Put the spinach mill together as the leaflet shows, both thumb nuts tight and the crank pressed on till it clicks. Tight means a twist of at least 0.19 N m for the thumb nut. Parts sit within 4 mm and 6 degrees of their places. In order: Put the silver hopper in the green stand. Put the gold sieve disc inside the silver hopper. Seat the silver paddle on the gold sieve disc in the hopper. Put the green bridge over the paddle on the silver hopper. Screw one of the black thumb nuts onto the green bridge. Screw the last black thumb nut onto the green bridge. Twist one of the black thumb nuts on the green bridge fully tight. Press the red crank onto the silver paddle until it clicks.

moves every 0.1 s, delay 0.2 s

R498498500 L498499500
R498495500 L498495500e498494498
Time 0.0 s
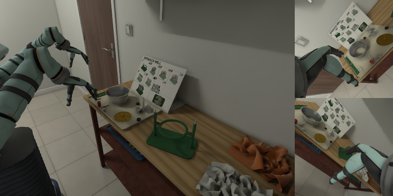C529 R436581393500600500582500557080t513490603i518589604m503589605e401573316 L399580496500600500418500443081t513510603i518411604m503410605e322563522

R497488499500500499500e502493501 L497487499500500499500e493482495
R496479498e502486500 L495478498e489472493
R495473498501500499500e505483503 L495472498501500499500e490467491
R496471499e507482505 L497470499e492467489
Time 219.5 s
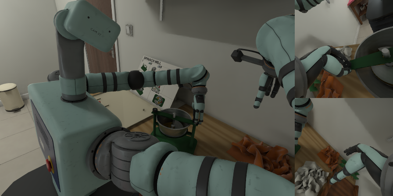C529 R580556351500600500576500565080t513490603i518589604m503589605e551548272 L553611400500600500500500600020t512478604i518445605m503448606e485577432

Lt500501500m500499500
Lt500502500i500498500m500498500
Lt500502500i500498500m500498500
Lt500503500i500497500m500497500
Lt500504500i500495500m500491499
Lt501503500i500496500m501490499
Lm500493499
Lm500498500
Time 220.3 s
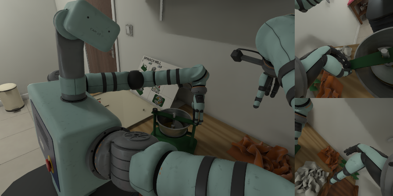C529 R580556352500600500576500565080t513490603i518589604m503589605e551548272 L553611400500600500500500600027t512482604i518441605m503443606e485577432

L499498500500489500500
L499498500501470500500m500501501
L498499501500458499500
L497499501499454499500m500501500
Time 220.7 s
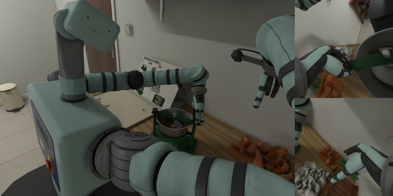C529 R580556351499600500576500565080t513490603i518589604m503589605e551548272 L553611400500600500493500600033t513483604i518438605m503437605e484578434

L497498501499454500500
L498498500500454499500
L499498499500454499500
L499499499499453500500e500484503
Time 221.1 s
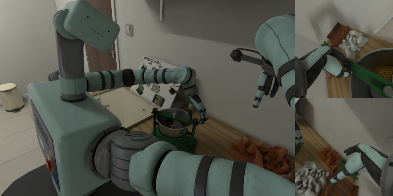C529 R580556352500600500576500565080t513490603i518589604m503589605e551548272 L553611401499600501431499573033t513483604i518438605m503438605e474580449

L498499500499453500500
L498498501500454499500
L498497500500453499500
L498498500500453500500
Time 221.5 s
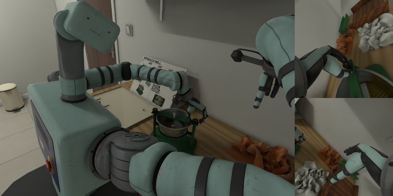C529 R580556351500600500576500565080t513490603i518589604m503589605e552548272 L553612400499600500400499510033t513483604i518438605m503438605e473572451

L498498500500453500500
L498498500501453501500
L498498500501455501500
L498498499501457500500
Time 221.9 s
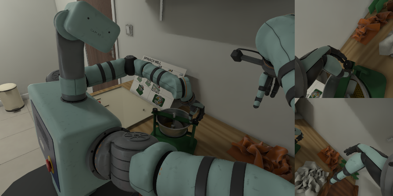C529 R580556351500600500576500565080t513490603i518589604m503589605e552548272 L553612401500600499419500442033t513483604i518438605m503438605e480562441

L498497499500466500500
L498497499500481500500
L497498500500493501500
L497498501500498501500
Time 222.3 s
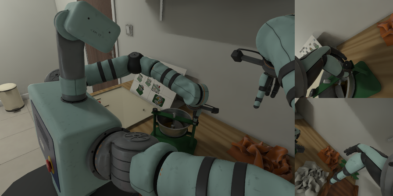C529 R580556351500600500576500565080t513490603i518589604m503589605e552548272 L553611401500600500468500405033t513483604i518438605m503438605e487554424

L498499500
hold
hold
hold
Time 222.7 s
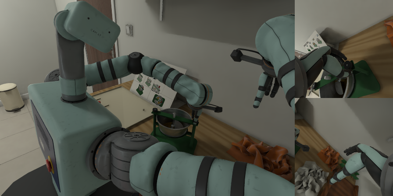C529 R580556352500600500576500565080t513490603i518589604m503589605e552548272 L553611401499600500475500403033t513483604i518438605m503438605e487553422

hold
hold
Lt500496500i500505500m500505500
hold
Li500505500m500505500
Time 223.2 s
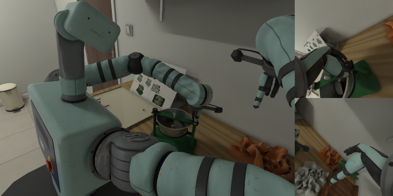C529 R580556351500600500576500565080t513490603i518589604m503589605e552548272 L553611401499600500474500403033t513483604i518438605m503438605e487553422

Lt500497501i500505500m500505500
Lt500502500i500505500m500505500
Lt500502500i500505500m500505500
Li500501500m500505500
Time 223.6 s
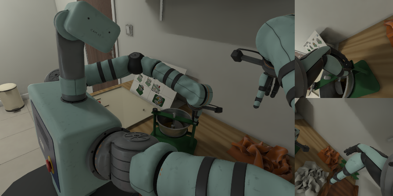C529 R580556351500600500576500565080t513490603i518589604m503589605e552548272 L553611400499600500474500403023t513480604i518444605m503444605e487553422

Lm500505500
Lm500505500
Lt500497500i500504499m500501499
L498498499500511499500t501492499i499507498m500502498
L499499500500530500500t501487497i499510497m500503497
L499499500500542500500t501487497i499511497m500504498
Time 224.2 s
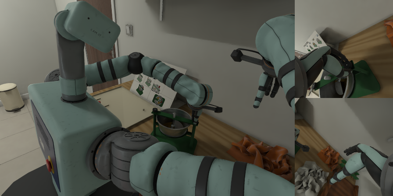C529 R580556352500600500576500565080t513490603i518589604m503589605e552548272 L553611401499600500474500403022t513482604i518446606m503450606e487553422

L498498500499546500500t500490498i500510497
L498498500499546500500t500489498i500511497
L499499499500546499500
L498499499499547499500t500489497
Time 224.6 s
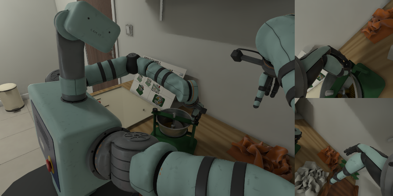C529 R580556352500600500576500565080t513490603i518589604m503589605e552548272 L553611401499600500426499433018t513478604i518446606m503449605e482559437

L498499499499547500500
L498499499499547500500
L498499500499546500500
L498499500499546500500
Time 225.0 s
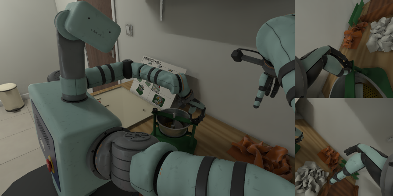C529 R580556352500600500576500565080t513490603i518589604m503589605e551548272 L554611400500600501400500498018t512478604i518446606m503449605e474571450

L498499500499547500500
L498499500499547501500
L498498500500547501500
L497498500500547500500
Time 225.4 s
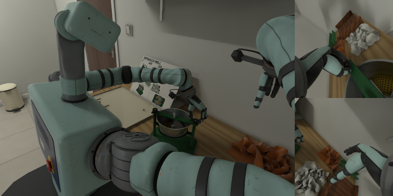C529 R580556351500600500576500565080t513490603i518589604m503589605e551548272 L554611400500600500423500564018t512478604i518446606m503449605e473579451

L497498500499547500500
L497498500500536500500
L497498500501516500500
Lt502493498i499511496
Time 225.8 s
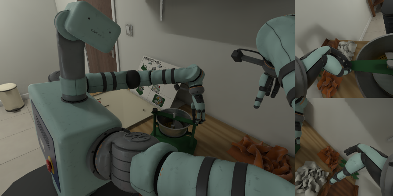C529 R580556351500600500576500565080t513490603i518589604m503589605e552548272 L554611400500600499485501599018t512478604i519446606m503449605e482578437

L497498501500500500500t501494499i499509497m501502499
Lt502493499i499510497m501503499
Lt502491498i499511496
Lt502489497i499512496m500504498
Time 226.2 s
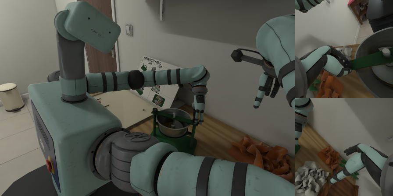C529 R580556351500600500576500565080t513490603i518589604m503589605e552548272 L554611400500600499500501600018t512478604i518446606m503449605e485577432

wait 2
Lm501504499
Lt501495499i499506498m500502499
Lt500500501i500501500m500500501
Lt500501500i500499500m500499500
Lt500502500i500499500m500498500
Lt500502499i500498499m500498499
Lt500503500i500498500m500497500
Lt500505500i500493499m500490499
Lt500503501i500494500m501490500
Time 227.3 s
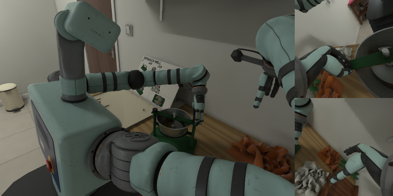C529 R580556352500600500576500565080t513490603i518589604m503589605e552548272 L553611400499600499500501600023t512480604i518443606m503446605e485577432

Li500496500m501493500
Lm500498500
L498499500500490500500
L498499500501471500500m500501500
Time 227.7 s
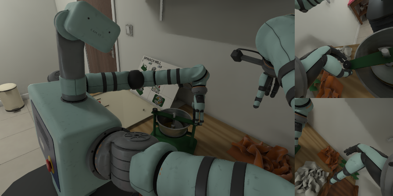C529 R580556352500600500576500565080t513490603i518589604m503589605e552548272 L553611400499600499500501600034t512484605i518437605m504437605e485577432

L498498501500457500500
L498498502499453499500
L498499501499453499500
L498499500500454500500
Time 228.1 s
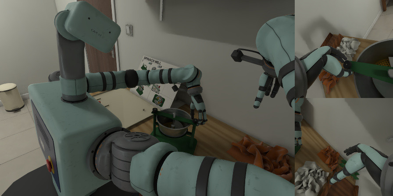C529 R580556352499600500576500565080t513490603i518589604m503589605e552548272 L554611400499600501453499589034t512484605i518437606m503438605e479580443

L498498499500454500500e492485510
L498498499499454499500
L498498500499454499500
L498498501500453500500
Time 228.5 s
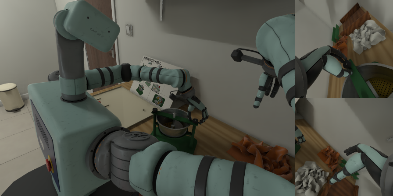C529 R580556351500600500576500565080t513490603i518589604m503589605e551548272 L553611400499600500407499536034t512484605i518438606m504438605e472575452

L499498500500453500500
L499498500500453500500
L498498500501453500500
L498498500501453500500
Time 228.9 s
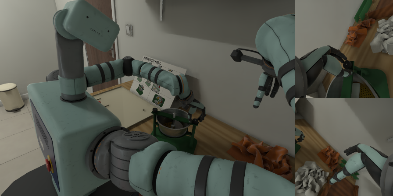C529 R580556352500600500576500565080t513490603i518589604m503589605e551548272 L553612401500600499406499466034t512484605i518438606m504438605e476565447

L498498500501454500500
L497497500501457500500
L497497499500467500500
L498497499500481501500
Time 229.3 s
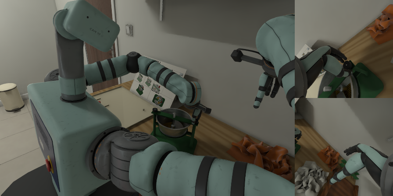C529 R580556351500600500576500565080t513490603i518589604m503589605e551548272 L553612401501600500450500413034t512484605i518438606m504438605e484556432

L498498499500492501500
hold
hold
L498498500
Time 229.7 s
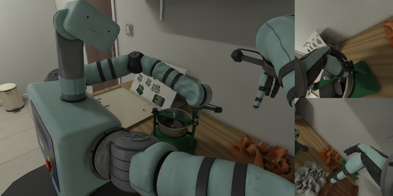C529 R580556351500600500576500565080t513490603i518589604m503589605e552548272 L553611401500600500474500403034t512484605i518438606m504438605e487553422

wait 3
Lt500496500i500504500m500502501
Lt500494500i500506500m500504501
Lt500494500i500506500m500505500
Lt500494500i500506500m500506500
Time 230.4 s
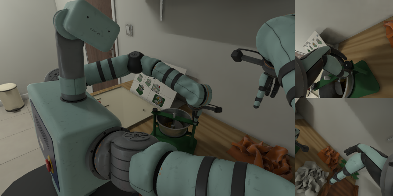C529 R580556351500600500576500565080t513490603i518589604m503589605e551548272 L553611401500600500474500403033t512483605i518438606m504438605e487553422

Lt500499500i500506500m500506500
Li500506500m500506500
Li500501499m500506499
Lm500506499
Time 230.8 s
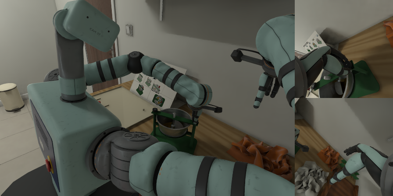C529 R580556351500600500576500565080t513490603i518589604m503589605e551548272 L553611400500600500474500403022t512479605i518445606m504445606e487553422

L498499500500503500500t501497499i499502499m500502499
L498499500500520500500t501491498i499507499
L499499500500537500500t501487497i499510498m500502499
L499499500500545500500t500487497i500511497m500503498
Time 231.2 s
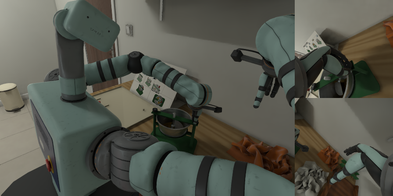C529 R580556352500600500576500565080t513490603i518589604m503589605e551548272 L553611401500600500472500404021t512481605i518445605m504449606e487553422

L499499500500547500500t500487497i500511497m500504498
L499499500499546500500t501486496i499512496m500505498
L498499500499546500500t501485496i499512496
L498499500499547499500
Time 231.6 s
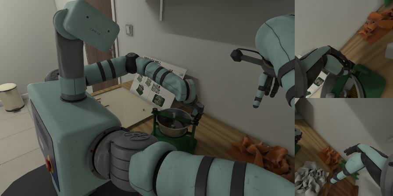C529 R580556352500600500576500565080t513490603i518589604m503589605e551548272 L553611401500600500420500440018t513478605i518446606m503449605e481560439

L498499500499547500500
L498499500500547500500
L498499500499546500500
L498499500499546500500
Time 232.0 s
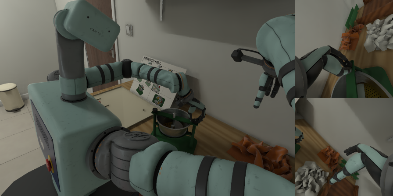C529 R580556352500600500576500565080t513490603i518589604m503589605e551548272 L553611400500600500400500507018t513478604i518446606m503449605e473571451

L498499500499546500500
L498499500499547501500
L498499500500547501500t500487496
L498499500500547500500
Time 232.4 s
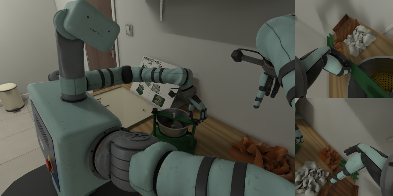C529 R580556351500600500576500565080t513490603i518589604m503589605e551548272 L554611400500600500429500571017t513477604i518446606m503449605e474578450

L497499500500543500500
L497499500500526500500
L497499500500509500500
Lt500489497m501503498
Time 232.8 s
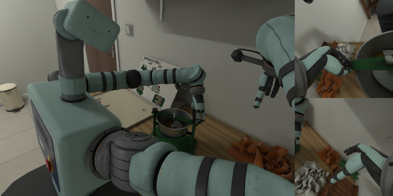C529 R580556351500600500576500565080t513490603i518589604m503589605e551548272 L553612400500600500492500600017t512477604i518446606m503449605e483577435

Lt500490498i499511497m501503499
Lt500489498i499512497
Lt501491498i499509497
Lt500497499i500503499m500501499
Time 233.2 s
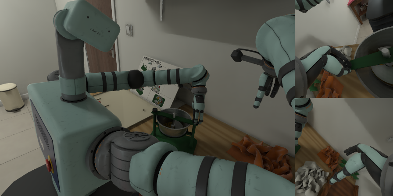C529 R580556352500600500576500565080t513490603i518589604m503589605e551548272 L553612400500600499500501600018t511478604i518446606m503448605e485576432

Lt501500500i500499500m500499500
Lt500501500i500498500
Lt500502500i500498500m500498500
Lt500502500i500498500m500498500
Lt500505500i500493500m500492500
L498498500t501504500m500490500
